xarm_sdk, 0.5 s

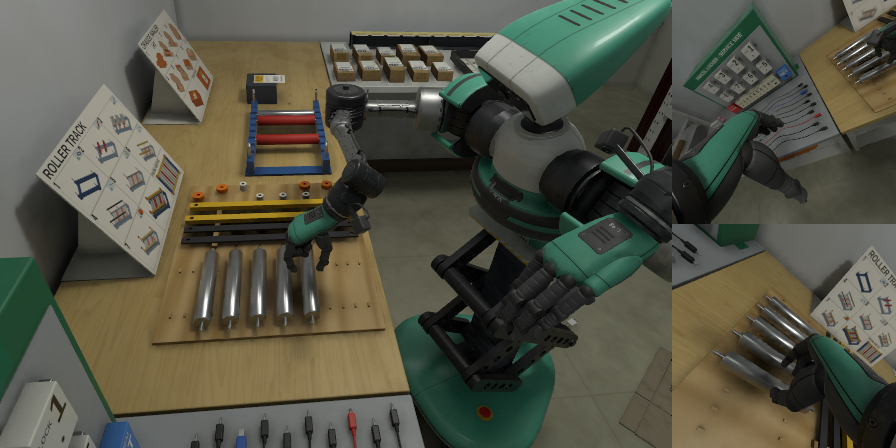R 567 -56 72, 0 1 -100, 94 -33 -1, 22, tips 15 21 124, 15 73 126, 6 43 74, -10 40 66, -22 39 59. L 419 345 302, 0 0 -100, -99 17 0, 96, tips 15 12 123, 21 -106 124, 4 -106 125, -13 -107 122, -28 -104 102. Base. Camera 827 560 710, -36 -70 -62, -90 43 4
right.set_servo_cartesian([567.3, -55.6, 71.9, -179.7, -0.4, 70.8])
right.set_gripper_position(194)
right.move_thumb(15.1, 21.3, 124.4)
right.move_index(14.7, 72.9, 125.5)
right.move_middle(6.1, 43.5, 73.9)
right.move_ring(-9.7, 40.1, 65.9)
right.move_little(-21.5, 39.3, 59.3)
left.set_servo_cartesian([418.7, 344.5, 301.8, 179.9, 0.2, -99.5])
left.set_gripper_position(850)
left.move_thumb(15.1, 12.0, 123.1)
left.move_index(21.1, -105.7, 124.2)
left.move_middle(4.0, -106.2, 125.3)
left.move_ring(-12.5, -106.9, 121.5)
left.move_little(-28.1, -104.4, 102.2)
base.move(0.0, 0.0, 0.0)

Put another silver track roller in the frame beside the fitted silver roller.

right.set_servo_cartesian([561.2, -57.4, 34.6, -179.6, -0.4, 70.8])
right.set_gripper_position(193)
right.move_thumb(15.0, 21.4, 124.4)
right.move_index(14.6, 73.2, 126.0)
right.move_middle(6.0, 43.7, 74.2)
right.move_ring(-9.8, 40.2, 65.9)
right.move_little(-21.4, 38.8, 59.7)
left.set_servo_cartesian([418.9, 344.2, 301.8, 179.9, 0.2, -99.5])
